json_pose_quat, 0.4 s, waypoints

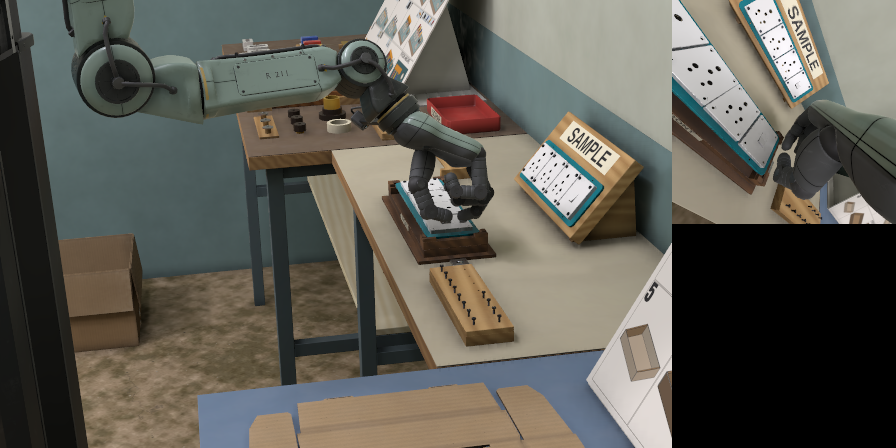R 535 88 52, 9 -42 -90, 97 24 -1, 0, tips 22 44 129, 25 70 131, 8 52 89, -14 48 79. Base. Camera 528 -1388 619, -10 93 -36, 99 9 -4
{"arm": {"position": [0.535, 0.088, 0.052], "rotation": [0.170, 0.602, 0.768, -0.139], "gripper": 0.000, "thumb": [0.022, 0.044, 0.129], "index": [0.025, 0.070, 0.131], "middle": [0.008, 0.052, 0.089], "ring": [-0.014, 0.048, 0.079]}, "base": [0.000, 0.000, 0.000]}

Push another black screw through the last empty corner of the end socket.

{"arm": {"position": [0.562, -0.054, 0.052], "rotation": [0.174, 0.602, 0.766, -0.140], "index": [0.024, 0.069, 0.131], "middle": [0.007, 0.052, 0.090]}}
